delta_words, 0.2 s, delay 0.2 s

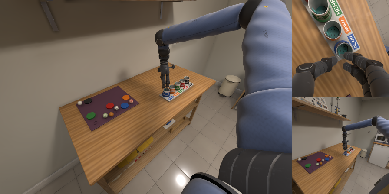R 148 515 763, 10 99 -8, 15 -10 -98, 13, tips 0 -19 176, 15 17 178, -15 17 178. Base. Head -24 40. Camera 626, 0 64 76, 100 0 0

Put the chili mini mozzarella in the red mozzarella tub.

R left 7 up 6 near 2 ccw 1 tipright 1 open 12t500491500i500509500m500509500 B500500500
